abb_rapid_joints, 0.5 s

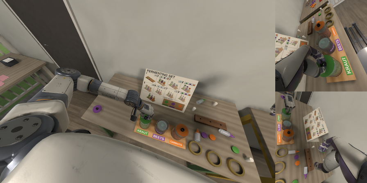R joints 62 94 -54 100 119 -71 -46, 441 -460 427, 0 0 -100, 64 77 0, 44, tips 15 17 124, 24 76 125, 6 77 125, -10 40 66, -21 39 60. L joints 65 44 -102 119 54 -42 12, 372 58 155, -5 6 -100, -30 95 7, 14, tips 15 -33 124, 24 -61 126, 6 -61 125, -10 -42 56, -22 -42 51. Torso joints 914. Base. Head 20 52. Camera 121 26 768, 57 21 -79, 35 -94 0
T_ROB_R: MoveAbsJ [62.4,94.2,-54.4,99.9,119.2,-71.0,-46.3], vmax, fine, tool0;
T_ROB_R: g_MoveTo 44.4;
T_ROB_R: Set_thumb [15.0,17.1,124.2];
T_ROB_R: Set_index [23.6,76.4,125.3];
T_ROB_R: Set_middle [6.0,76.7,125.3];
T_ROB_R: Set_ring [-9.6,39.9,66.4];
T_ROB_R: Set_little [-21.3,38.8,59.5];
T_ROB_L: MoveAbsJ [65.2,44.5,-102.1,119.3,54.1,-41.8,11.9], vmax, fine, tool0;
T_ROB_L: g_MoveTo 13.5;
T_ROB_L: Set_thumb [14.8,-32.6,124.3];
T_ROB_L: Set_index [24.5,-61.2,125.7];
T_ROB_L: Set_middle [5.6,-61.1,124.8];
T_ROB_L: Set_ring [-10.0,-42.2,55.9];
T_ROB_L: Set_little [-21.9,-41.7,50.6];
Set_torso [914.2];
Set_base [0.0,0.0,0.0];
Set_head [20.3,52.3];

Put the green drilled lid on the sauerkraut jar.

T_ROB_R: MoveAbsJ [62.4,94.3,-54.4,100.0,119.3,-70.9,-46.2], vmax, fine, tool0;
T_ROB_R: g_MoveTo 44.6;
T_ROB_R: Set_thumb [15.2,17.0,124.2];
T_ROB_R: Set_index [23.6,76.5,125.3];
T_ROB_R: Set_middle [6.0,76.7,125.4];
T_ROB_R: Set_ring [-9.6,39.9,66.5];
T_ROB_R: Set_little [-21.1,38.8,59.6];
T_ROB_L: MoveAbsJ [63.4,46.4,-103.0,118.9,51.6,-35.5,11.1], vmax, fine, tool0;
T_ROB_L: g_MoveTo 0.1;
T_ROB_L: Set_thumb [16.5,-46.3,120.0];
T_ROB_L: Set_index [22.8,-52.7,122.9];
T_ROB_L: Set_middle [6.3,-55.4,122.2];
T_ROB_L: Set_ring [-10.5,-41.7,56.5];
T_ROB_L: Set_little [-21.3,-41.3,50.8];
Set_base [0.0,0.1,0.0];
